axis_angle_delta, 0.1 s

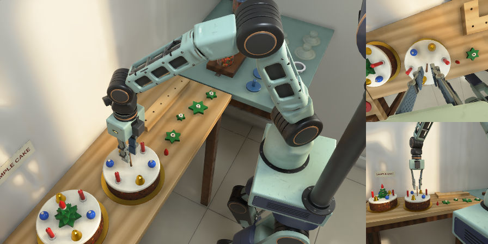R 478 146 137, 6 0 -100, -22 -97 -1, 24. Camera 130 708 1018, 20 -63 -75, -95 -31 1

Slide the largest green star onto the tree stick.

position: 0.0 -0.2 3.0; rotation: 0.34 -0.91 0.23 0.1
